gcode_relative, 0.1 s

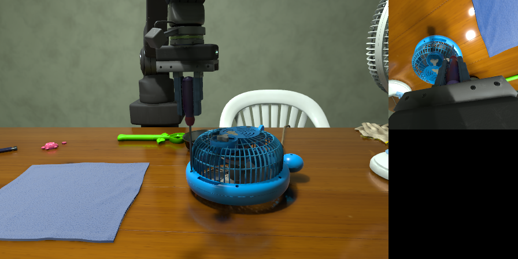R 664 210 187, 1 1 -100, -21 -98 -1, 23. Camera 1200 269 297, -96 -9 -27, -9 100 -2

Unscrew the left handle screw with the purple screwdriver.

G91 G1 X0.8 Y0.5 Z1.1 A0.1 B0.1 C5.2 S13.2
